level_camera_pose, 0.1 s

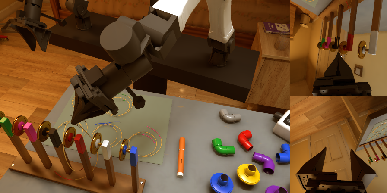R -401 515 791, -15 72 -68, 78 -34 -53, 75. L -145 399 336, -81 44 -39, 52 21 -83, 0. Camera 1399, 0 70 72, 100 0 0
R400629448485572432578466447075 L464600334419544461552521417000

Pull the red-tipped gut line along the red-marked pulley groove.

hold
